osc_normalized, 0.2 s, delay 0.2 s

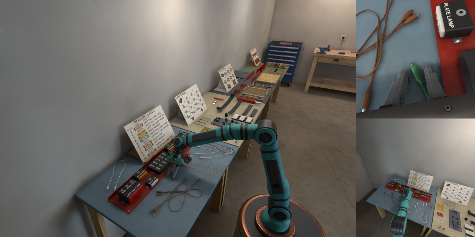R 783 -128 844, 31 62 -72, 89 -46 -1, 30. Base. Camera 760 895 1859, -3 -87 -49, -100 4 -1

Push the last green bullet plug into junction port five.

[0.000, 0.002, -0.004, 0.000, 0.000, 0.000, 0.46, 0.000, 0.000, 0.000]
